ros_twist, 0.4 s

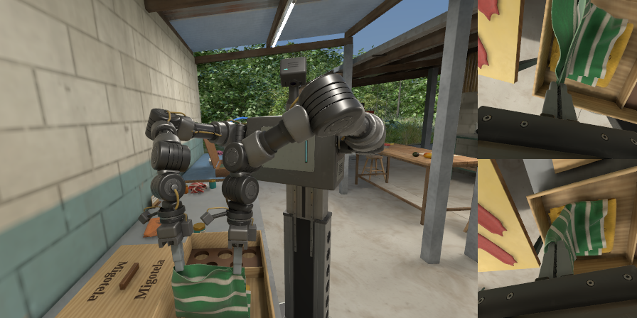R 601 -103 225, 8 16 -99, -83 -54 -15, 2. L 519 23 212, 18 1 -98, -83 -54 -16, 3. Base. Camera 934 339 602, -80 -57 -19, -57 82 -5

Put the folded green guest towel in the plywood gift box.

right_twist: {linear: {x: 0.068, y: 0.045, z: -0.075}, angular: {x: 0.02, y: -0.05, z: 0.00}}
right_gripper: {position: 0.002}
left_twist: {linear: {x: 0.068, y: 0.045, z: -0.076}, angular: {x: 0.04, y: -0.04, z: -0.01}}
left_gripper: {position: 0.001}
cmd_vel: {linear: {x: 0.000, y: 0.000}, angular: {z: 0.000}}
